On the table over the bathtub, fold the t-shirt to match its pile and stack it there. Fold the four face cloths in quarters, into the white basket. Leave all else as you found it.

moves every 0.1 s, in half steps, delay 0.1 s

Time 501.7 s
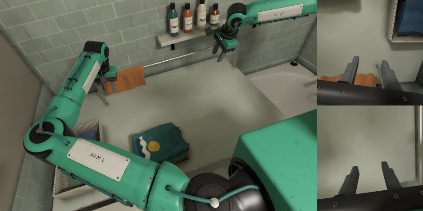C548 R552636440480596522471473592045e651565399 L425639404485599505401485492044e423593309

R464496501505506504500e461494504 L531488529499534506500
R463496503505504504500 L531488529498534508500
R463496503505504504500 L532488530500536509500
R462496502505506504500 L532490530504536506500
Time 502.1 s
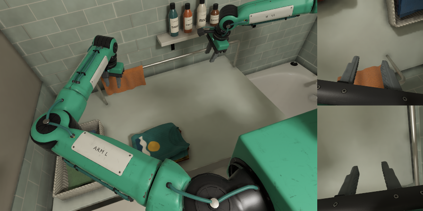C548 R544635441479594525475470592045e644564399 L431637411481598509404479518044e426592314

R462496502505506504500 L532490530506534505500e511494520
R462496502505506503500 L531492529506534505500e511494520
R462496502505506503500 L531490529506534507500e510494516
R461496504505508503500 L532492530507534508500e510500518
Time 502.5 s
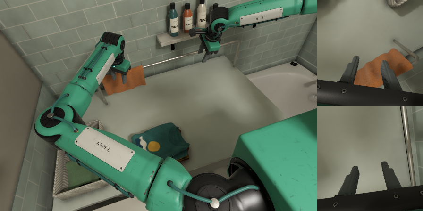C548 R534635442478593530481466592045e635564399 L439635419480596520414473544044e428590317

R461496504505506504500 L534492531508536506500
R461494504505506504500 L534492531506536505500
R462496502505506503500 L532492530506534505500
R459496503505506503500 L534492531508534506500
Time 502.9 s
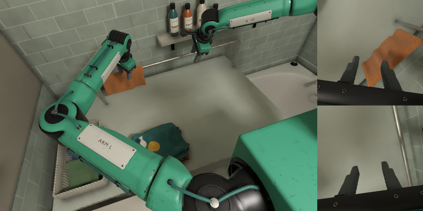C548 R526634443478591534486462592045e627564399 L445634425482594528428468562044e429591320

R459496503505506503500 L535492529508534506500
R459496503505506504500 L533492528506534505500
R462496502505506504500 L532494530506534505500
R471496502504506502500 L529496524505526504500
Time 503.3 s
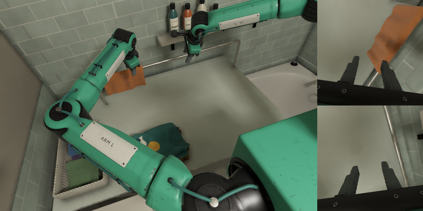C548 R516634445478590538491459591045e617565398 L451633432487592537448462576044e431592323

R481496502504504502500 L522496514503518503500
R494496499 L511496505504510502500
R501498498
hold
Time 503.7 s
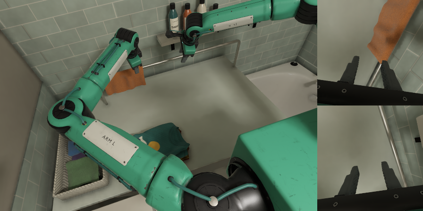C548 R513634445478589540493458590045e614565398 L454633434489591540455459580044e431592324

L503498499
hold
hold
hold
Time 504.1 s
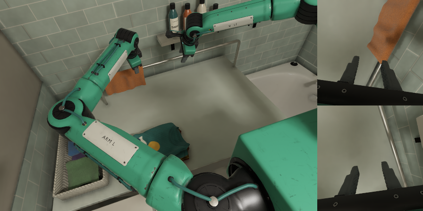C548 R513634445478589540493458590045e614565398 L454633434489591540455459579044e431592324

R507496499
hold
hold
hold
B500504504
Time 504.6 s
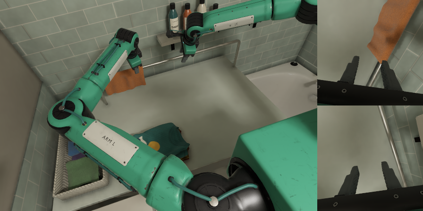C548 R514634445478589540493458590045e615565398 L454633434489591540455459579044e431592324

B501515517
B502529533
B503538542
B503537540
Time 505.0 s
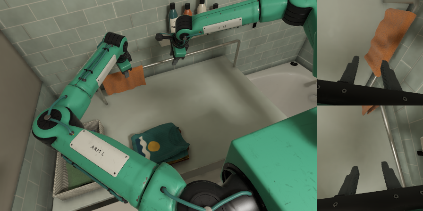C548 R490634437474589538485458590045e594565398 L431632421485591539449459575044e417592308

B502526528
hold
hold
hold
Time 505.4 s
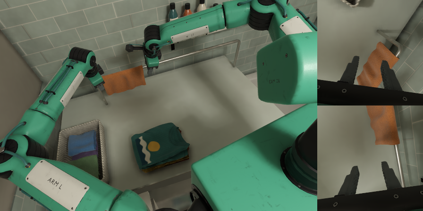C548 R476634431472589537481458589045e582565397 L418632412483591538445459573044e409592299

hold
R483502490
hold
hold
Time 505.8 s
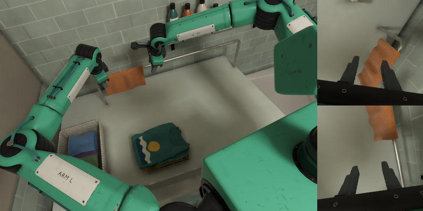C548 R474634430473589536481458589045e581565397 L416633411484591538444460573044e409592299

hold
hold
hold
R490502508502500501500 L495502511502504501500
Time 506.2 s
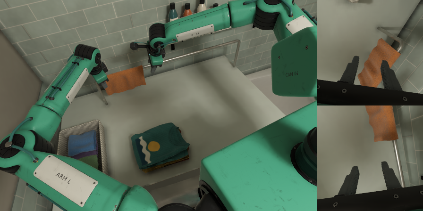C548 R475634431472589537481458589045e581565397 L417633412483591538445459573044e409592299

R477506520503500503500 L487506527504510502500
R468510531504500506500 L485510546506514505500
R463512542505502509500 L487510558508518506500
R461512546505502509500 L487510562508520506500
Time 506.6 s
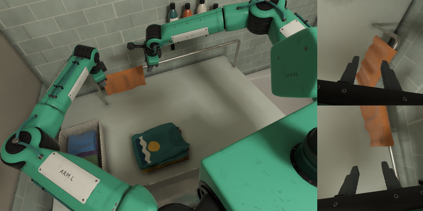C548 R468636437469587539483455588045e576570397 L414635421485589543453455576044e412595304

R460512543506502507500 L484508563508520506500
R460510543507500508500 L483510561508518506500
R461510542507500510500 L485510557508518506500e531512552
R472508533506502507500 L488508545506514505500e528508544
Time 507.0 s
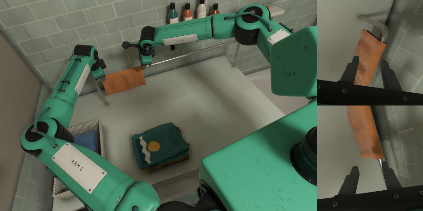C548 R459639448465584542486451586045e567578395 L410638434489586550467450580044e417598314

R481504522505500504500 L494502532505510504500
R493500510503500503500 L498498514
L502498501
R503496497 L503496497502500501500
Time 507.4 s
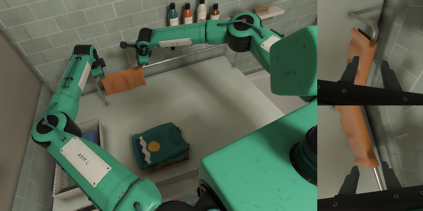C548 R456641451463582544488449585045e564581394 L408639439490585552471448580044e419598317

hold
hold
hold
hold
R502498496 L504498495
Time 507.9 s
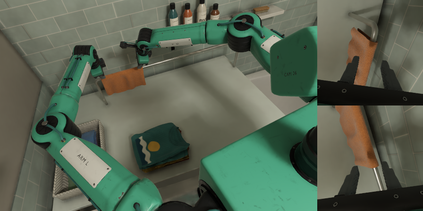C548 R456640451463582544488449585045e563581394 L408639439490585552471447580044e419599317

hold
hold
hold
hold
R503502503 L503502503
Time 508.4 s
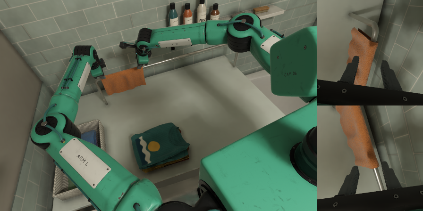C548 R455641451463582544488449585045e563581394 L408639439490585552471447580044e419599316

R501508507 L503506508
R500516509 L503512512
R500520513 L501518516
R500520515 L499520517
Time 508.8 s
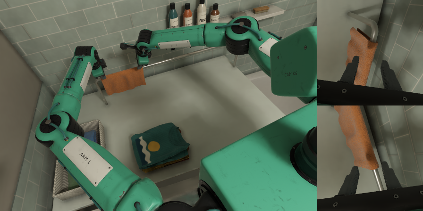C548 R455644453463582544488449585045e561585393 L408642442490585552471447580044e421600319

R499522513 L500520515
R499520511 L500520513
R500520513 L499520513
R499520513 L500520513
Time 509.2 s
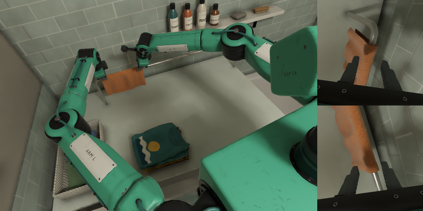C548 R454649457463582544488449585045e558590392 L407647445490585552471447580044e425603323

R499522513 L499520513
R499524513 L499520513
R500522513 L499520513
R499522511 L500520513
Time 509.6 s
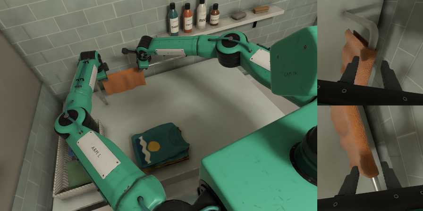C548 R452655460463582544488449585045e554596390 L406652449490585552471447580044e429606327

R502520510 L499520511
R504516506 L501516507
R503508503 L503510503
R504502500500500500500 L503502499
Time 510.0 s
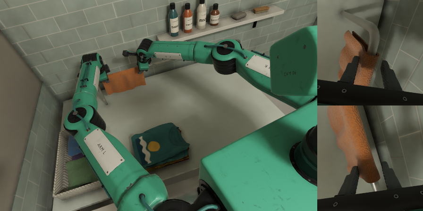C548 R452659462463582544488449585045e551600388 L405656451490585552471447580044e432608331

L503498497
hold
hold
hold
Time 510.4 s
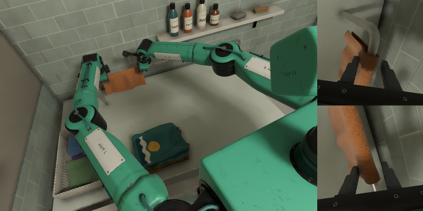C548 R452659462463582544488449585045e550601387 L405657451490585552471447580044e433608331

hold
R507496494
R508496493 L504496495
hold
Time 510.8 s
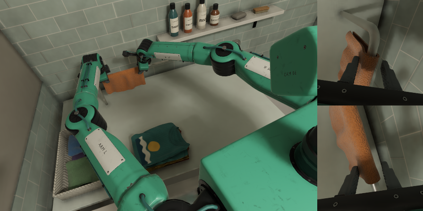C548 R452659462463582544488449585045e551600388 L405656451490585552471447580044e432608331

L504496495
hold
hold
hold
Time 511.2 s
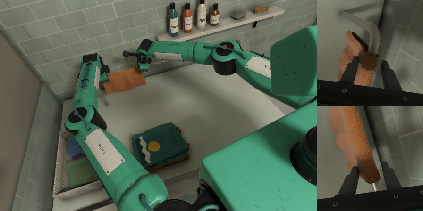C548 R452659462463582544488449585045e551600388 L405656451490585552471447580044e432608331

R507496494500500500497 L504498495500502500497
R507496494500500500496 L505498494500502500496
L504498495500500500497
R506498496500500500497
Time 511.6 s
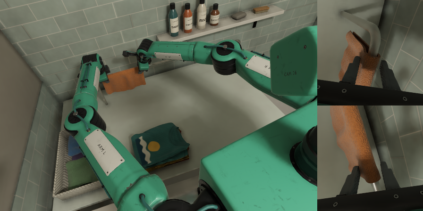C548 R452659462464582544488449585041e551600388 L405657451490585552472447580037e432608330

L505496498500500500497
R506498496500500500497
L504496495502500501497
R505496494502500501497
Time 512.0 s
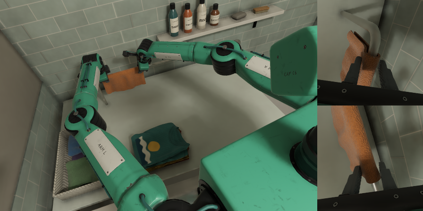C548 R452659462464582544488449585032e551600388 L406657451490584553472447580031e432608330

L503498495500500500497
R506496496499500502497 L503496497
R507498499 L505496498500500500497
R506498496500500500497
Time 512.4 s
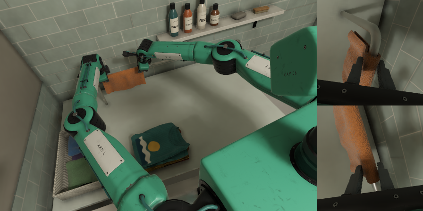C548 R452659462463582544488449585029e552600388 L406657451490585552472447580026e432608330

L503496497500500500497
R505498494500500500497
R506498496 L503496497500500500497
hold
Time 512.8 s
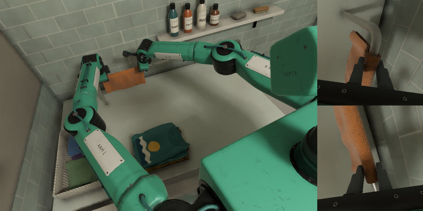C548 R452659462463582544488449585025e551600388 L406657450491585552472448580022e432608330

hold
hold
hold
hold
hold
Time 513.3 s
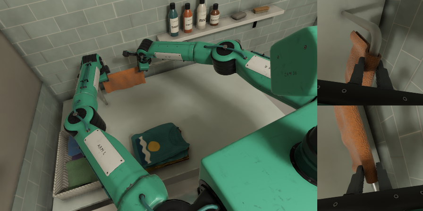C548 R452659462463582544488449585025e551600388 L406657450491585552472448580022e432608330

hold
R507496494500500500497 L503494497502498501497
R507494494 L504492495
R506492492 L505490494
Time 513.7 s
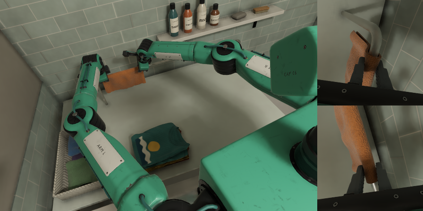C548 R452658462463582544487449585024e552600389 L406657450490585552471447580022e431608329

R507490490 L505488494
R509488491 L506486492
R509486489 L507484490
R508486488 L506484492
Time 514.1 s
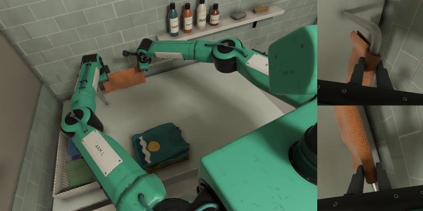C548 R452657461464582544487449585023e553598390 L406655450490585552471447580022e430608328

R507488490 L505488494
R506490492 L505488494
R506490492 L505488494
R507490490 L505488494
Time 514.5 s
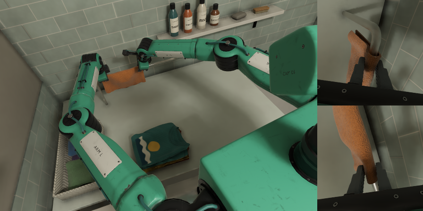C548 R452656461463582544487449585023e554597390 L406654449490585552471447580022e429607327

R506492492500500500497 L505490494
R508492493 L505490494
R508494493499500502497 L505490494
R508494493 L505492494
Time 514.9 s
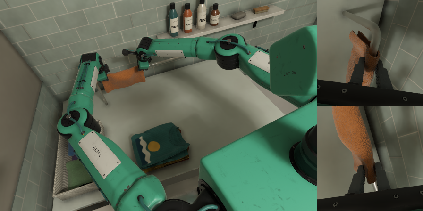C548 R453655460463582544488449585019e555596391 L406653448490584553471447580021e428607327

R505496494500500500497 L504494495e508496510
R504496495 L504496495500500500497
R504496495498500499497
R504494495 L503496497500500500497
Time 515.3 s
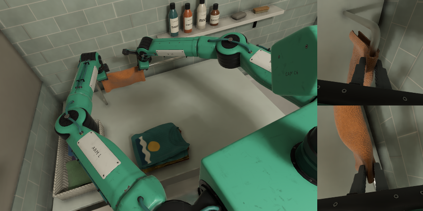C548 R453654459463582544488449585014e555595391 L407652448490584553471447580018e427605326

R505494494500500500497 L504496495
L504496495500500500497
R506494496500500500497 L504494495
R506494496 L504494495500500500497
